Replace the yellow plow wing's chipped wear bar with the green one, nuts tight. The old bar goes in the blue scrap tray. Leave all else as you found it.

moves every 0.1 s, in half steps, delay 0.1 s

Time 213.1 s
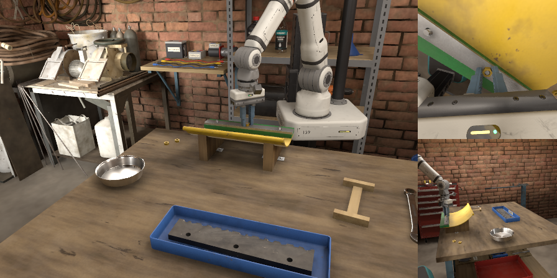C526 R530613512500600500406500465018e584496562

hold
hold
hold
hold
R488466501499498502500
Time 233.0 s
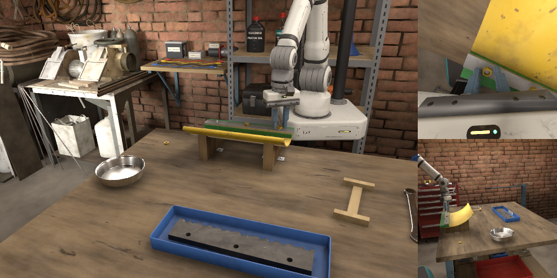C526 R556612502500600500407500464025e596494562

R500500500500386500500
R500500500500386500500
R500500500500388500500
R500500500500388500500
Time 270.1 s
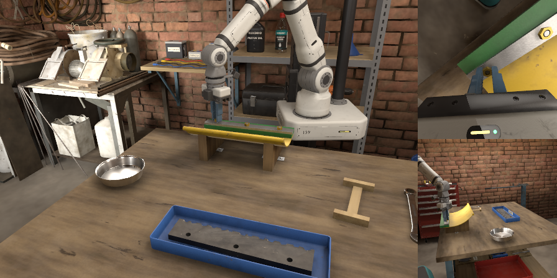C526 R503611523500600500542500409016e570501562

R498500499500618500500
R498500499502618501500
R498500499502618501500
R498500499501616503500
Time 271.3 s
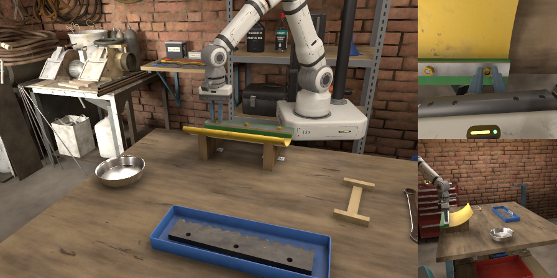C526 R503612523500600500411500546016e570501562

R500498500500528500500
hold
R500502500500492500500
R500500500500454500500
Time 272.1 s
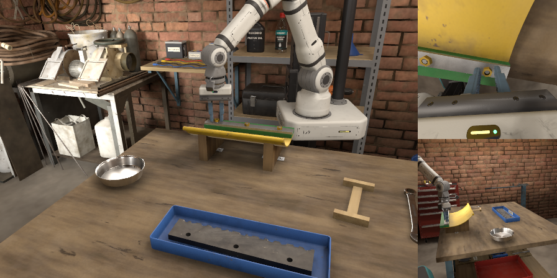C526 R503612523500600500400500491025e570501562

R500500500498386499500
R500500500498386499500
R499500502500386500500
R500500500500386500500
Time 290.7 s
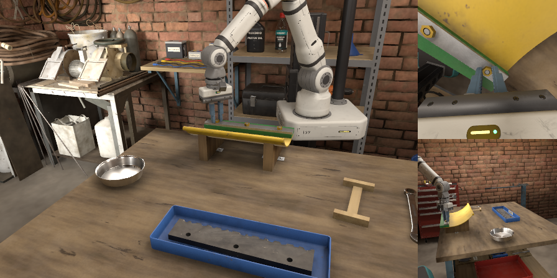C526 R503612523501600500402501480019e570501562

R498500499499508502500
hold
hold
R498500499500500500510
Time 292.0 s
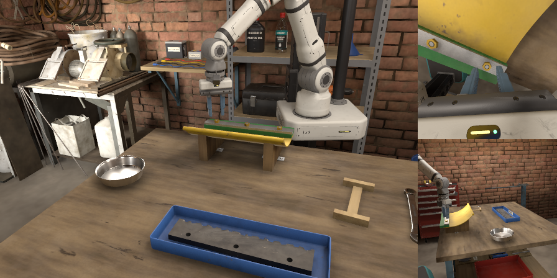C526 R503602523498600499401498484042e575498565

R498428499490476522500
R498430499490476524500
R498432499489476526500
R502432501491476525500
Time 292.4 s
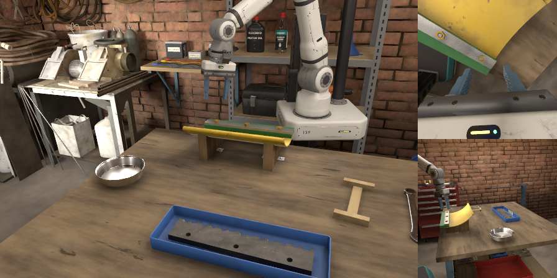C526 R502587523482598490407480469060e587494572

R509434504493476525500
R516440509493476525500
R528462517495480522500
R537482521496486518500
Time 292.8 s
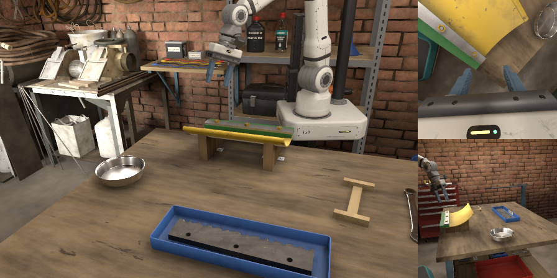C526 R505576525468593481419463456060e601491580

R527496514
R511500505
hold
hold
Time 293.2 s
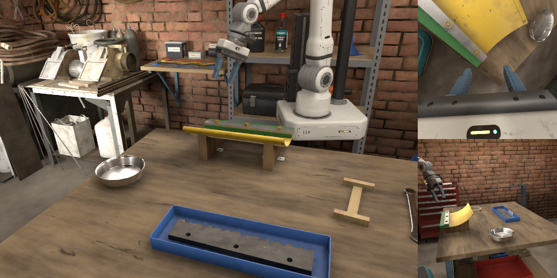C526 R509575527464591480422459454060e606490582

hold
hold
R500500500500498500500
hold
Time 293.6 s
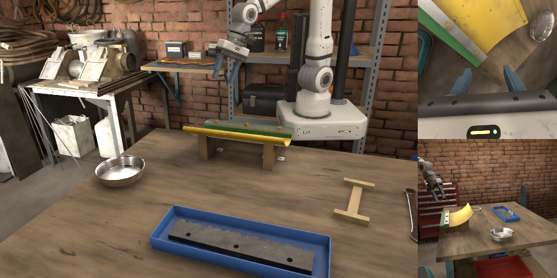C526 R509575527464591480422459453060e606490582

R499500502500500500500
hold
R500500500
hold
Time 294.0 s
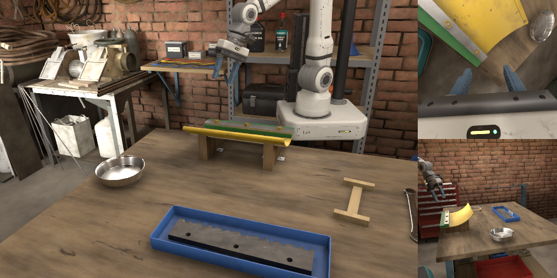C526 R509575527464591480422459453060e606490582

hold
hold
hold
hold
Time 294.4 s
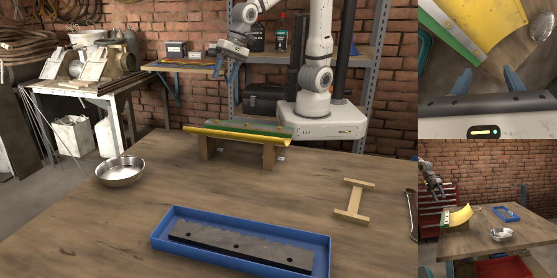C526 R509575527464591480422459453060e606490582

done
